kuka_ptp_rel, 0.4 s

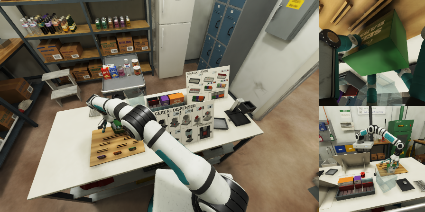R joints -55 65 52 -14 75 44, 491 517 99, 8 -29 -95, 96 27 0, 66, tips 0 -40 147, 113 -37 129, 24 34 146, -24 33 146, -111 -36 131. Torso joints 771. Base. Camera 20 196 854, 65 4 -76, 7 -100 0

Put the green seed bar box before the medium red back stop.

PTP_REL {A1 0.00, A2 0.03, A3 -0.05, A4 0.00, A5 0.02, A6 -0.01}
GRIP(56.0)
SET_thumb({thumb_x 0.0, thumb_y 2.3, thumb_z -0.3})
SET_middle({middle_x -2.3, middle_y -3.2, middle_z 0.0})
SET_ring({ring_x 2.3, ring_y -3.1, ring_z 0.0})
